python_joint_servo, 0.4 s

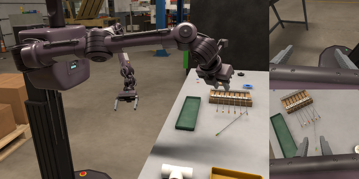R joints 100 -2 -120 13 -43 57 -106, 776 -34 1058, 30 61 -73, 90 -44 0, 30. L joints -26 98 -40 117 3 38 -156, 264 230 792, 15 -87 -47, -99 -12 -10, 110. Torso joints 689. Camera 755 -873 1343, -34 88 -34, 94 34 -5
right.servo_j([1.737, -0.035, -2.090, 0.221, -0.755, 1.003, -1.845])
right.gripper.move(0.030)
left.servo_j([-0.448, 1.709, -0.696, 2.040, 0.049, 0.670, -2.724])
left.gripper.move(0.110)
torso.move(0.689)

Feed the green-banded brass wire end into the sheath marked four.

right.servo_j([1.740, -0.036, -2.096, 0.220, -0.749, 1.009, -1.836])
left.servo_j([-0.460, 1.723, -0.691, 2.049, 0.067, 0.668, -2.714])
torso.move(0.647)
